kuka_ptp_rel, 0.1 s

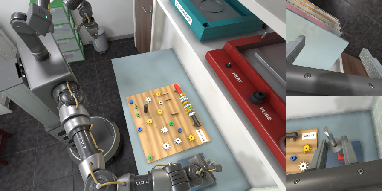R joints 65 98 -64 78 -43 10 -95, 477 -786 251, 75 -11 -65, -14 -99 0, 29. L joints 150 28 -119 137 -53 37 -162, 350 190 334, 0 0 -100, 0 100 0, 110. Torso joints 770. Base. Camera 144 -731 1017, 30 46 -83, 84 -54 1

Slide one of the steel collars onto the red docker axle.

R: PTP_REL {A1 -1.57, A2 -0.52, A3 -3.40, A4 -0.26, A5 5.02, A6 0.28, A7 0.99}
R: GRIP(1.4)
L: PTP_REL {A1 -0.05, A2 -0.03, A3 -0.03, A4 -0.07, A5 -0.02, A6 -0.01, A7 -0.07}
